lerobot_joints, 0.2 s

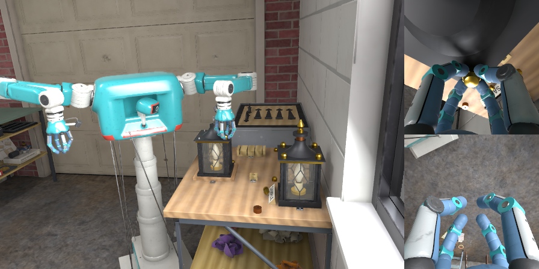R joints 70 100 -66 132 -78 82 -64, 317 -377 226, 0 0 -100, 40 -92 0, 22, tips 0 -18 123, 18 0 124, 0 18 124, -17 0 123. L joints 70 69 -60 108 -88 93 -169, 439 301 206, 0 0 -100, -73 68 1, 15, tips 0 14 123, 14 0 122, 0 -15 122, -15 0 123. Torso joints 525. Base. Camera 1685 -244 645, -90 32 -30, 35 94 -6
{"right_j1.pos": 70.3, "right_j2.pos": 100.0, "right_j3.pos": -65.8, "right_j4.pos": 132.5, "right_j5.pos": -77.7, "right_j6.pos": 81.6, "right_j7.pos": -64.4, "right_grip.pos": 18, "right_thumb_x.pos": 0.0, "right_thumb_y.pos": -17.8, "right_thumb_z.pos": 123.2, "right_index_x.pos": 18.3, "right_index_y.pos": 0.0, "right_index_z.pos": 123.5, "right_middle_x.pos": 0.0, "right_middle_y.pos": 18.0, "right_middle_z.pos": 123.6, "right_ring_x.pos": -17.4, "right_ring_y.pos": 0.0, "right_ring_z.pos": 123.1, "left_j1.pos": 70.0, "left_j2.pos": 68.9, "left_j3.pos": -60.0, "left_j4.pos": 108.2, "left_j5.pos": -87.5, "left_j6.pos": 93.2, "left_j7.pos": -169.2, "left_grip.pos": 12, "left_thumb_x.pos": 0.0, "left_thumb_y.pos": 13.5, "left_thumb_z.pos": 122.5, "left_index_x.pos": 13.8, "left_index_y.pos": 0.0, "left_index_z.pos": 122.4, "left_middle_x.pos": 0.0, "left_middle_y.pos": -15.1, "left_middle_z.pos": 122.4, "left_ring_x.pos": -14.9, "left_ring_y.pos": 0.0, "left_ring_z.pos": 122.5, "t1.pos": 524.5, "forward.pos": 0.0, "left.pos": 0.0, "turn_left.pos": 0.0}

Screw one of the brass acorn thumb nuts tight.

{"right_j1.pos": 70.3, "right_j2.pos": 100.0, "right_j3.pos": -65.8, "right_j4.pos": 132.5, "right_j5.pos": -77.7, "right_j6.pos": 81.5, "right_j7.pos": -64.4, "right_grip.pos": 18, "right_thumb_x.pos": 0.0, "right_thumb_y.pos": -18.4, "right_thumb_z.pos": 122.6, "right_index_x.pos": 18.2, "right_index_y.pos": 0.0, "right_index_z.pos": 123.6, "right_middle_x.pos": 0.0, "right_middle_y.pos": 17.9, "right_middle_z.pos": 123.7, "right_ring_x.pos": -17.8, "right_ring_y.pos": 0.0, "right_ring_z.pos": 123.2, "left_j1.pos": 70.2, "left_j2.pos": 69.0, "left_j3.pos": -59.9, "left_j4.pos": 108.0, "left_j5.pos": -87.2, "left_j6.pos": 93.5, "left_j7.pos": -168.4, "left_grip.pos": 14, "left_thumb_x.pos": 0.0, "left_thumb_y.pos": 15.5, "left_thumb_z.pos": 122.5, "left_index_x.pos": 15.8, "left_index_y.pos": 0.0, "left_index_z.pos": 122.4, "left_middle_x.pos": 0.0, "left_middle_y.pos": -17.1, "left_middle_z.pos": 122.4, "left_ring_x.pos": -16.9, "left_ring_y.pos": 0.0, "left_ring_z.pos": 122.5, "t1.pos": 524.6, "forward.pos": 0.1, "left.pos": 0.0, "turn_left.pos": 0.0}
